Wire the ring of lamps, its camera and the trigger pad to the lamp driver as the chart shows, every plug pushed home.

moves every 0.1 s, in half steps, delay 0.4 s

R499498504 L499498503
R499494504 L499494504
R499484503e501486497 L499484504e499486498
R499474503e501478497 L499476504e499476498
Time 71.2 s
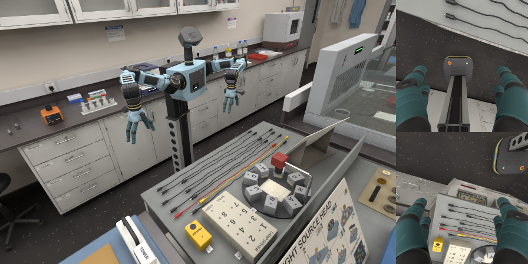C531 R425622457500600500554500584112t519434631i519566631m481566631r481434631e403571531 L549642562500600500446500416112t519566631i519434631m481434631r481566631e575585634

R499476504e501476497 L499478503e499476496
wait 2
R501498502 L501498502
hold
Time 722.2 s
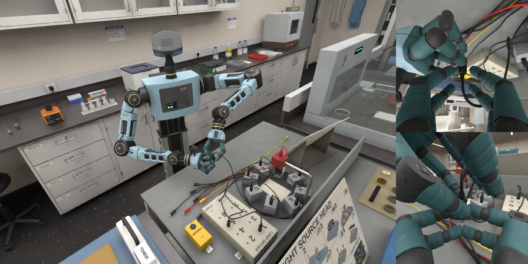C531 R516660440596500473473500404007t518488607i519512607m481505607r481495607e390656479 L511649439479576439596505474023t519520631i519480631m481480631r481520631e573584525

hold
Lt500495500i500505500m500505500r500495500
hold
Lt500495500i500505500m500505500r500495500
Lt500495500i500505500m500505500r500495500
Lt500495500i500505500m500505500r500495500
Lt500500499i500505500m500505500r500495500
Lt500501500i500500499m500505500r500495500
Li500500499m500505500r500495500
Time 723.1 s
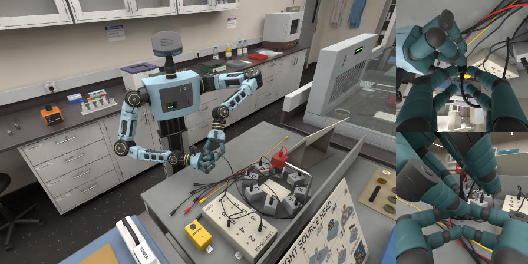C531 R516660440596500473473500404007t518488607i519512607m481505607r481495607e390656479 L511649439479576439596505474013t519515631i519485631m481485631r481515631e573584525

Lm500505500r500495500
Lm500505500r500495500
Lm500505500r500494500
Lm500506499r500494499
Lt500495498i500505498m500507497r500493497
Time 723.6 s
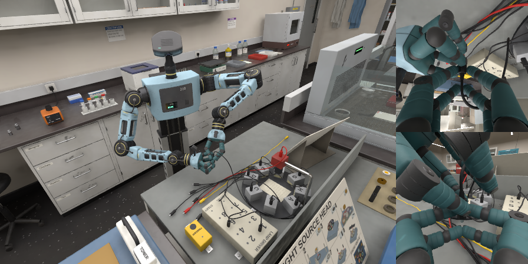C531 R516660440596500473473500404007t518488607i519512607m481505607r481495607e390656479 L511649439479576439596505474012t519515632i519486631m481492631r481507631e573584525

Lt500484493i500521490m500523486r500478486
Lt500476487i500534479m500535474r500465474
Lt500473484i500538473m500539467r500461467
Lm500538468r500462468
hold
Lm500538469
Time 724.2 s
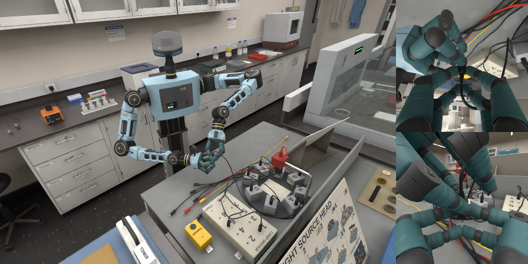C531 R516660440596500473473500404007t518488607i519512607m481505607r481495607e390656479 L511649439479576439596505474007t519512630i519488630m481495631r481505632e573585525

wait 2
Rt500504498i500493496m500494496r500506496
Rt500501499i500499499m500499499r500501499 L499498503
Rt500498500i500502500m500502500r500498500
Rt500496500i500504500m500504500r500496500
Rt500493500i500507500m500510500r500490500
Rt500492501i500507501m500510501r500489501
Rt500496501i500503501m500508501
Rt500500501i500501501m500505501r500495501
hold
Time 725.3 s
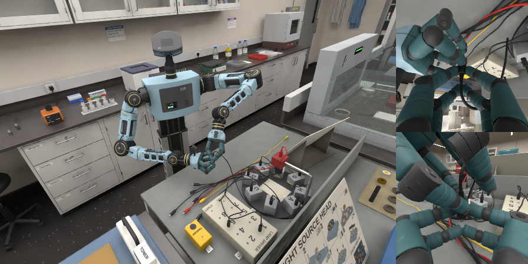C531 R516660440596500473473500404012t518486608i519514608m481508608r481493607e390656479 L511649439479576439596505474006t519511630i519489630m481495631r481505631e573585525

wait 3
R498500501
R498506501 L499494503
R494510502 L499490503
R491514505 L499486503
R483516506 L499484503e496486499
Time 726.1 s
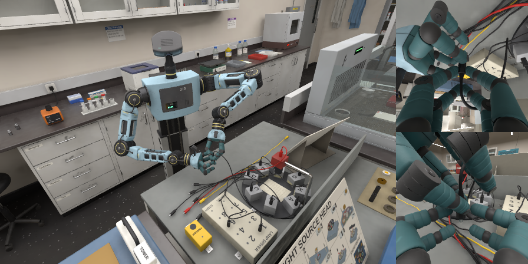C531 R516660440596500473473500404022t518481609i519519609m481519609r481481609e390656479 L511649439479576439596505474006t519511630i519489630m481495631r481505631e573584525

R472512510 L498482501
R455506515 L498480501
R437500519 L498478501
R426496519500498506500 L502482493499494498500
R427492510498492518500 L514488466501482497500
